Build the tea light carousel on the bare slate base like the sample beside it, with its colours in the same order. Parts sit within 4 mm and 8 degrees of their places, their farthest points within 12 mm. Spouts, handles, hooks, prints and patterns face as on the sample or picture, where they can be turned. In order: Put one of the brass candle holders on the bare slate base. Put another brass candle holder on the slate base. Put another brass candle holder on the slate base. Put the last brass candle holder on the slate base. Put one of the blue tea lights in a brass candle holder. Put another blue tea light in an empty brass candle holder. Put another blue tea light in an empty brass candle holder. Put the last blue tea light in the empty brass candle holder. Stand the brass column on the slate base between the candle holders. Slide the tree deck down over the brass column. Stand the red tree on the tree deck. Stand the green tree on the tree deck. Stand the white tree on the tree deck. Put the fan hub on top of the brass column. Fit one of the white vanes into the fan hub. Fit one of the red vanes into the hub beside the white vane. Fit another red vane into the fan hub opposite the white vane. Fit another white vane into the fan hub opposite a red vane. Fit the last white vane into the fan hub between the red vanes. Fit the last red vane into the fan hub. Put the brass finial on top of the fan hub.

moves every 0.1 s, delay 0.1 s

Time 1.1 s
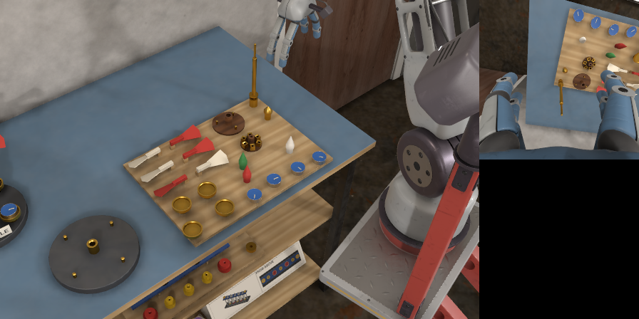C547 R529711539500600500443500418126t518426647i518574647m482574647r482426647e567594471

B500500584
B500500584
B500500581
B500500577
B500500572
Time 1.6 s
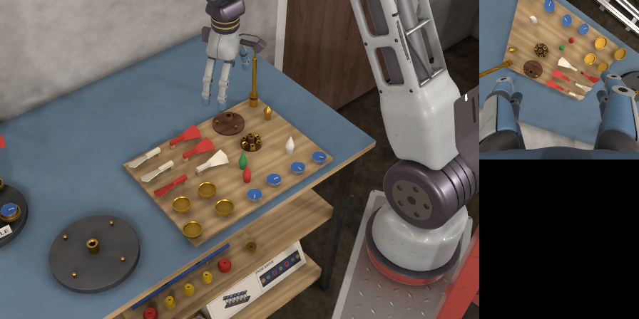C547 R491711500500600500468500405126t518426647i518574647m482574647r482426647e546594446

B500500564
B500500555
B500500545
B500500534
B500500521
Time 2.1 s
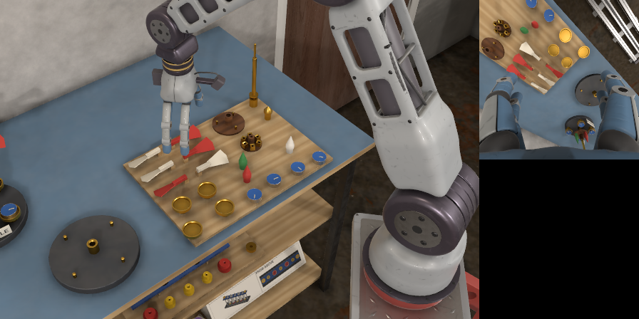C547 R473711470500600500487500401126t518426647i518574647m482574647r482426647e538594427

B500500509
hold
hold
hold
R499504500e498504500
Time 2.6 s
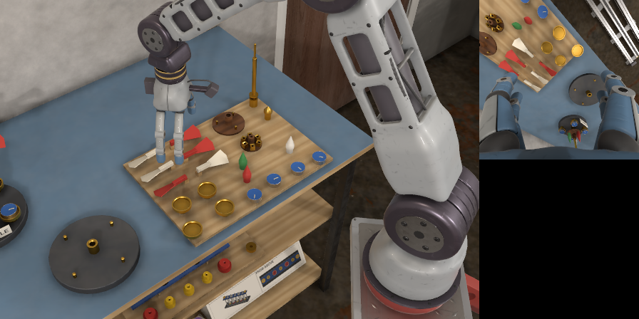C547 R472711467499600500488500401126t518426647i518574647m482574647r482426647e537594426

R497512500e496510500
R497521500e493516500
R499526500e493519500
R500527500e493520500
R500526500e494520500
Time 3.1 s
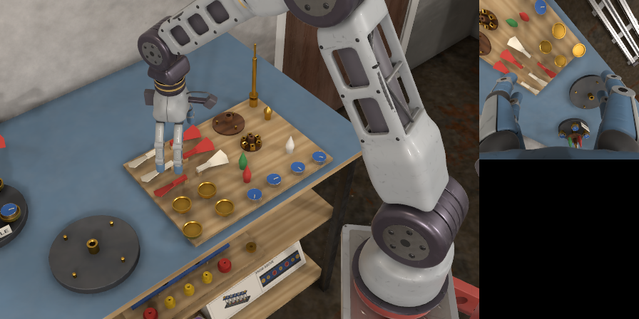C547 R470722467499600500488500401126t518426647i518574647m482574647r482426647e534602426

R501523500e496519499
R501522500e497519499
R501521500e497519498
R501521500e497519498
R502519500e499518498
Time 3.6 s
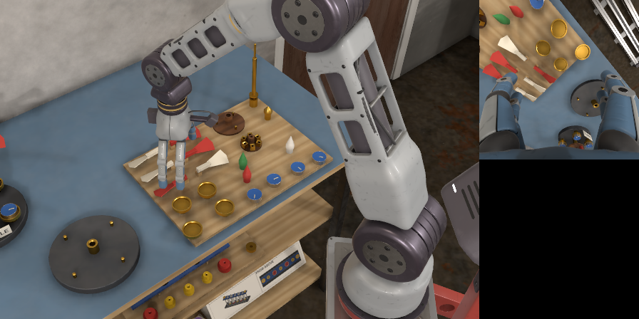C547 R471733467499600500488500401126t518426647i518574647m482574647r482426647e532612425

R502512500e501513497
R502504499
hold
hold
hold
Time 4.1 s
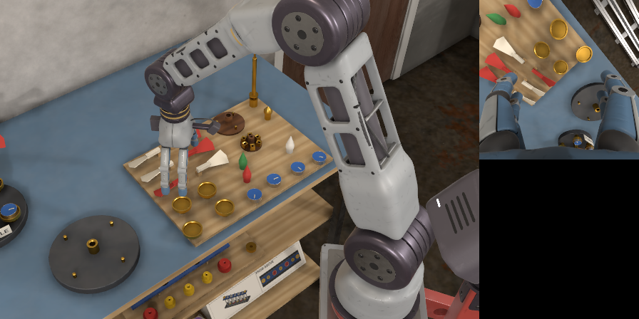C547 R472736467499600500488500401126t518426647i518574647m482574647r482426647e533615425

hold
R499507500500498500500t500501500i500499500m500499500r500501500
R499515500500495500500t500505500i500495500m500495500r500505500
R498527499500491500500t500508500i500492500m500492500r500508500
R497534498500488500500t500510500i500490500m500490500r500510500
R497539498500487500500t500510500i500490500m500490500r500510500
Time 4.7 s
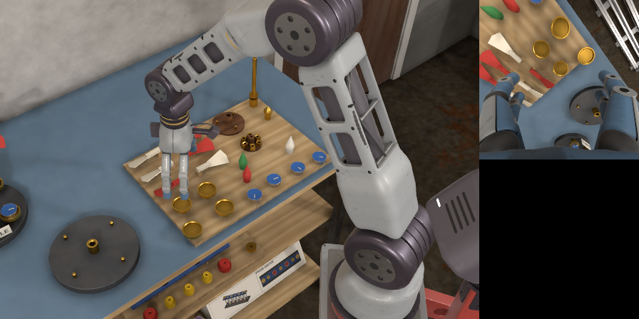C547 R471744467499600500497500400118t518433647i518567647m482567647r482433647e528618428

R497537498500488500500t500508500i500490500m500490500r500510500
R498529499500490500500t500506500i500490500m500490500r500510500
R498519499500493500500t500505500i500489500m500489500r500511500
R500509500t500506500i500489500m500489500r500511500
Rt500507500i500489500m500489500r500511500
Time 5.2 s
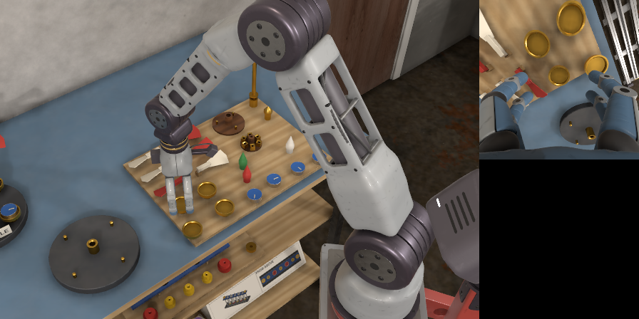C547 R470758466500600500514500401090t518445647i518551647m482551647r482449647e520623432

R500500500t500508500i500489500m500489500r500511500
Rt500508500i500489500m500489500r500511500
Rt500508500i500489500m500489500r500511500
Rt500508500i500495500m500495500r500505500
Rt500508500i500495500m500495500r500505500
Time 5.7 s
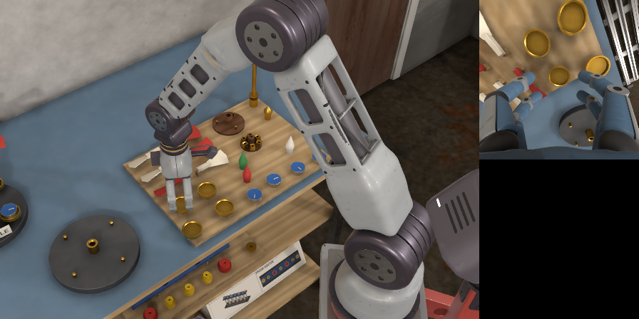C547 R470759466500600500514500401062t518457647i518535647m482535647r482465647e520623432

R500500499t500509500
Rt500505500
hold
Rt500504499i500493499m500493499r500507499
Rt500503500i500500499m500500499r500500499
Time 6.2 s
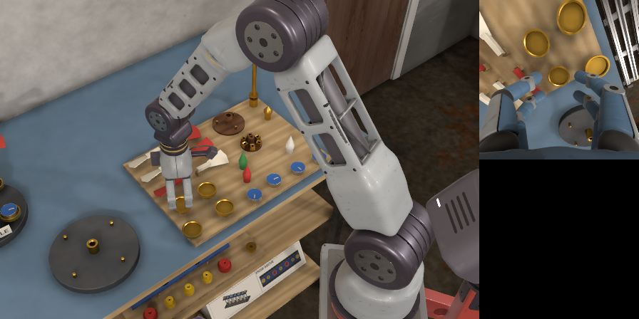C547 R470759466500600500514500401049t518466647i518532647m482532647r482468647e520623432

Rt500502500i500501500m500501500r500499500
R500504500i500503500m500503500r500497500
R500509501
R500516501
R500521500
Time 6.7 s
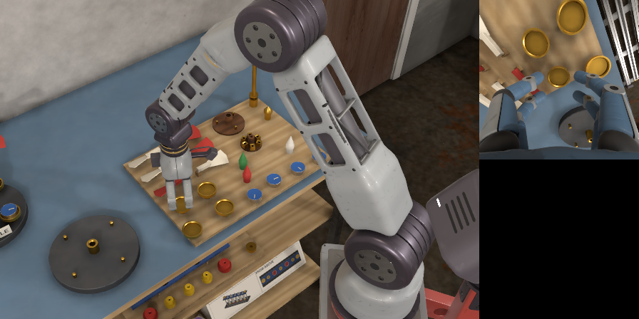C547 R470761466500600500514500401046t518469647i518531647m482531647r482469647e518625434

R500521500
R500518500
R500511500
R500506500
hold
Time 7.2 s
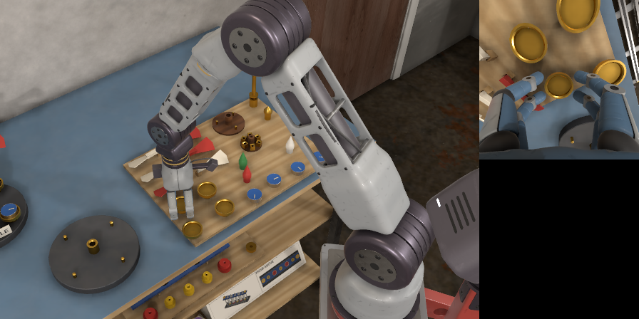C547 R470769466500600500514500401047t518469647i518531647m482531647r482469647e514629436

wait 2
Rt500504500i500497500m500497500r500503500
Rt500505500i500495500m500495500r500505500
Rt500505500
Rt500505500i500495500m500495500r500505500
Rt500505500i500495500m500495500r500505500
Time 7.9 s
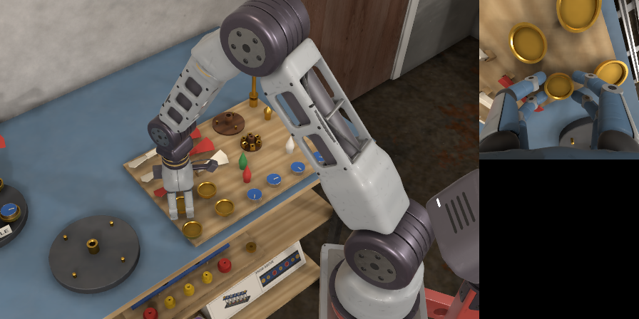C547 R470769466500600500514500401037t518474647i518527646m482527646r482473646e514629436

Rt500506500i500495500m500495500r500505500
Rt500500499i500499500m500495500r500505500
Rt500499499i500501500m500501500r500505500
Rt500505499i500495499m500496499r500504499
Rt500510498i500488497m500490497r500509497
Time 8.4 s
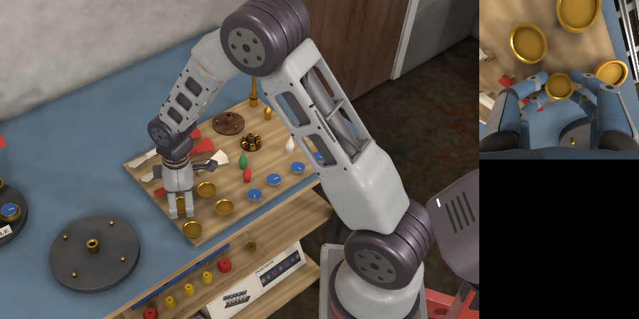C547 R470769466500600500514500401034t518476646i518525647m482525647r482478647e514629436

Rt500511497i500486496m500486496r500511496
Rr500511496
hold
hold
R499493500
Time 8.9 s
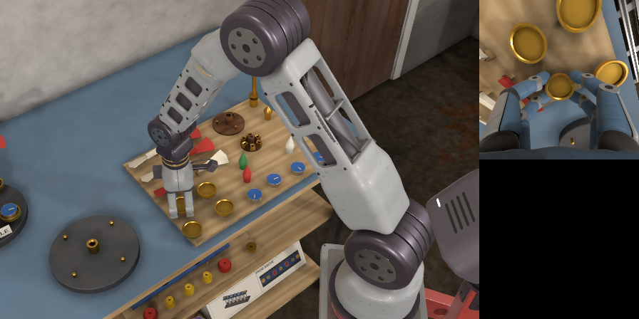C547 R470770466500600500514500401029t519478646i518524647m482523646r482480646e514629436

R496485498
R484479495
R470478491
R458480487t499510497i500485496m500487496r500511497
R453483485t499511497i500484495m500485495r500513496
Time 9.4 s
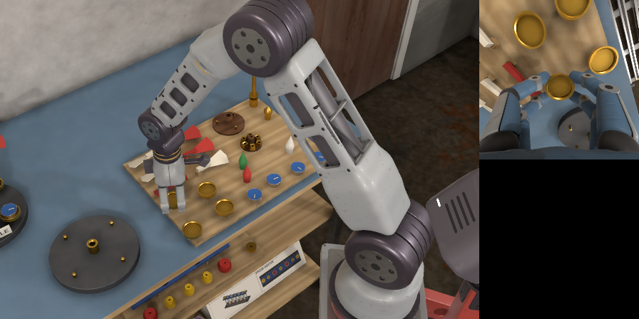C547 R462761464500600500514500401029t519478646i518524647m482523646r482480646e514627431

R449491483t500512496i500482494m500483494r500515495
R449498483
R452504485
R459506487m500484495
R469506490
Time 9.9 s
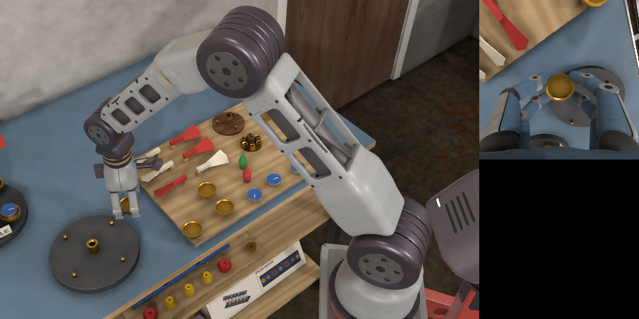C547 R437759455500600500514500401028t519479646i518523646m482522646r482480646e502635427

R479505493
R490502497
hold
hold
hold
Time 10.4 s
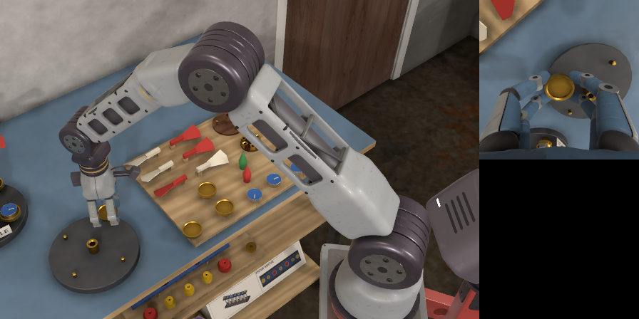C547 R429760453500600500514500401028t519479646i518523646m482522646r482480646e498638426

R502505500500500499500
R503509500500500498500
R502511500500500498500
R501509500
R500509500
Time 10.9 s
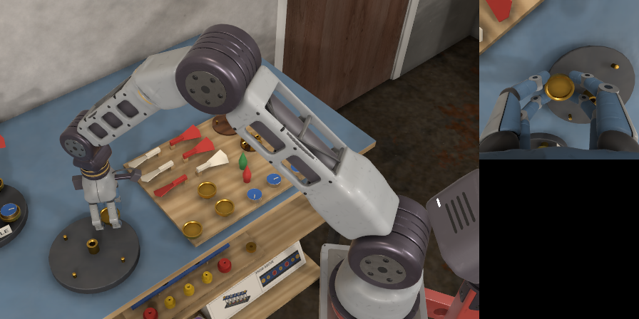C547 R430764453502600500514499401028t519479646i518523646m482522646r482480646e496640427

R500507500
R500507500
R500507500
R500505500t499512495i501483494m501485495r501514495
hold
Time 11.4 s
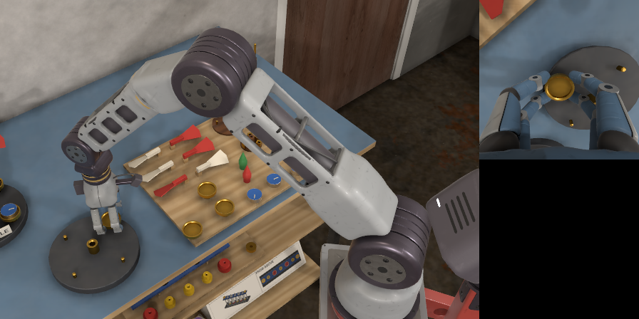C547 R430767453502600500514499401027t519479646i518523646m482522646r482480646e495642428

hold
Ri501483494m501485495r501514495
Ri501483494m501485495r501514495
Rt499506498i501491498m501492498r501507498
Rt500501500i500500501m500499500r500501500
Rt500499500i500501500m500501500r500499500
R500502500
Ri500500499m500501500
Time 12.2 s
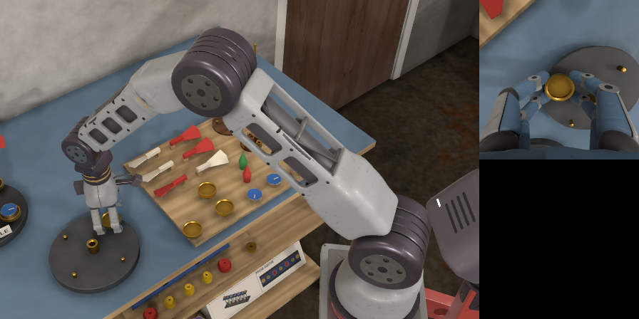C547 R430767453502600500514499401031t520477646i518524647m482524646r482478646e495642428

Rt500499500i500501500r500499500
Rt500495500i500505500m500504500r500495500
Rt499493500i500506500m500506500r500492500
Rr500494500
Rt499498500i500501500m500502500
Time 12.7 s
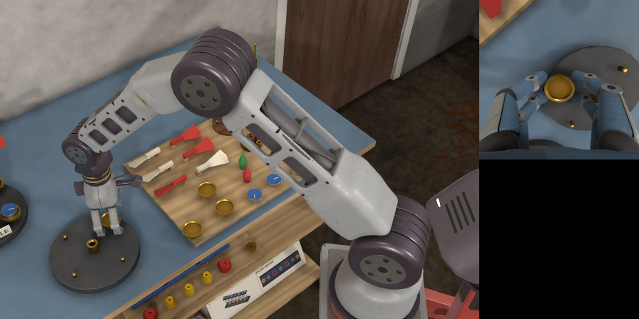C547 R430768453502600500514499401042t519471646i518529647m482528646r482472646e495642428

hold
hold
R501491500t500498500i500502500m500502500r500498500
R504483499i500502500
R519476498
R535477496
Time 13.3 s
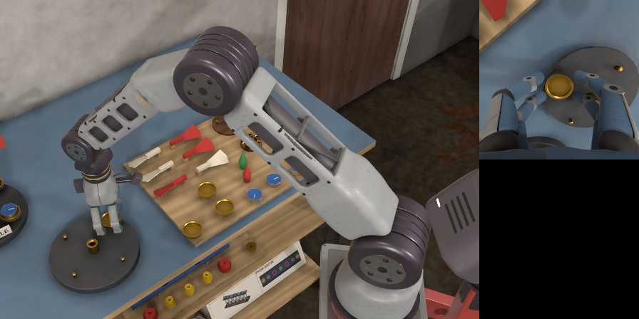C547 R432764453502600500514499401046t518469646i518531647m482531646r482469646e499638426

R549478495
R555485494500500501500
R559492493
R558498493
R555504494500500500500
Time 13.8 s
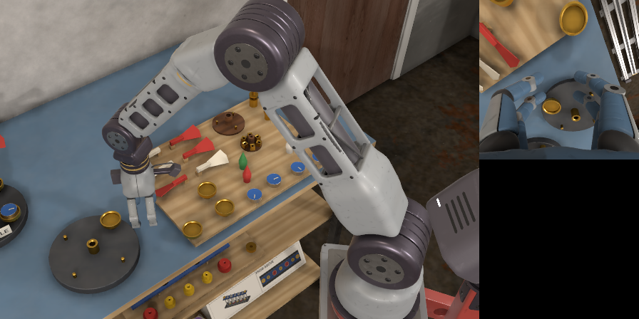C547 R458756450500600500514500401047t518469646i518531647m482531646r482469646e517622423

R549506495
R538507496
R525505497500500500500
R512503498
hold
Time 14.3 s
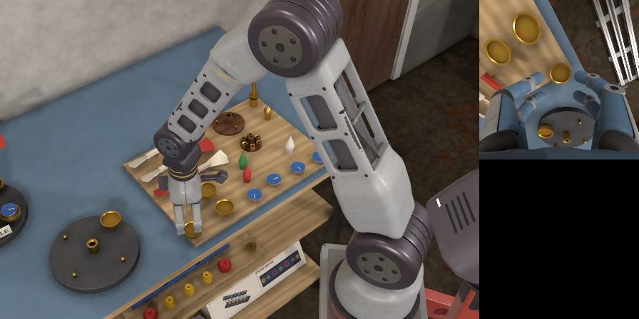C547 R477758448499600500514500401047t518469646i518531647m482532646r482469646e525618423

R500500500
hold
hold
R499506500
R499513500
R499520500
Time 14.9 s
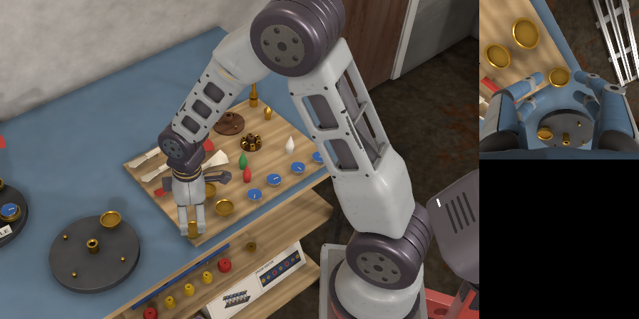C547 R477760448500600500514500401047t518469646i518531647m482532646r482469646e523619423

R500521499
R499520499499500500500
R500515500
R500508501
hold
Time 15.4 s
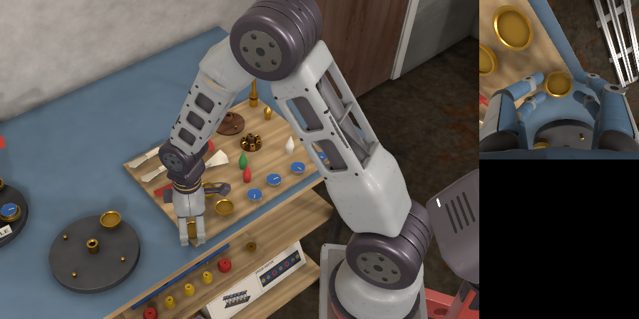C547 R477769448500600499514499401047t518469646i518531647m482532646r482469646e517623427

R500500500
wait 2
Rt500503500i500497500m500497500r500503500
Rt500504500i500495500m500495500r500504500
Rt500504500r500504500
Rt500504500i500495500m500495500r500504500
Rt500504500i500495500m500495500r500504500
Rt500504500i500495500r500504500
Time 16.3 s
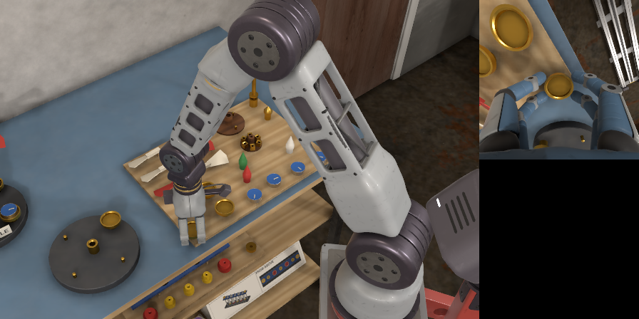C547 R477769448500600499514499401036t518474646i518526646m482526646r482473646e517623427

Rt500504500i500495500m500495500r500504500
Rt500499500i500501500m500495500r500504500
Rt500501500i500499500m500499500r500501500
Rt500505499i500492498m500494498r500506498
Rt500509497i500486495m500489496r500511496
Ri500487496
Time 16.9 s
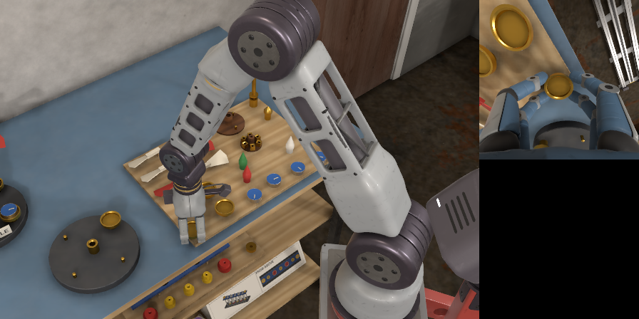C547 R477769448500600499514499401030t518476646i518523647m482522646r482477646e517623427

Rt500508498
Ri500489497
hold
hold
R499493499
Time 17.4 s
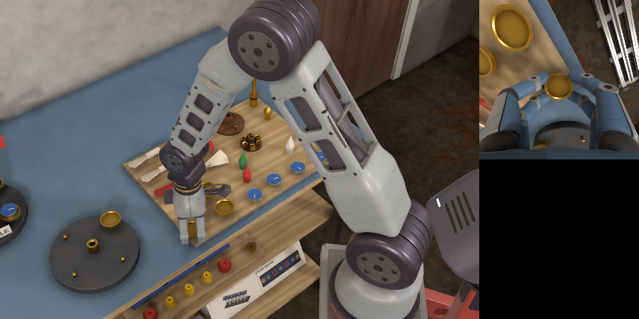C547 R477769448500600499514499401029t519477646i518522646m482521646r482478646e517623427

R496486498
R485479492
R473478486
R462479480t500508497i500487496m500488496r500512497
R457483477t500510497i500485495m500487496r500513496
